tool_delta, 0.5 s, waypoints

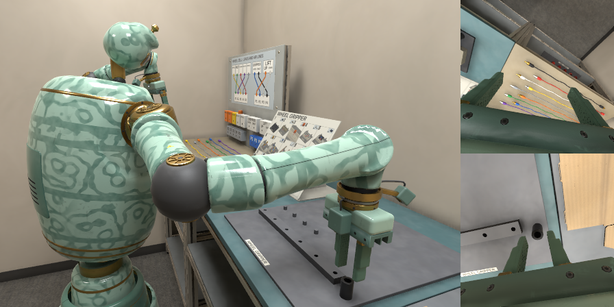R 215 317 455, 0 100 0, 35 0 -94, 34. L -305 114 1269, 16 98 13, -65 0 76, 110. Base. Camera 388, 0 24 97, 100 0 0

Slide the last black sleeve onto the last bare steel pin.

R499501536500500500500 L500500500 B500500500
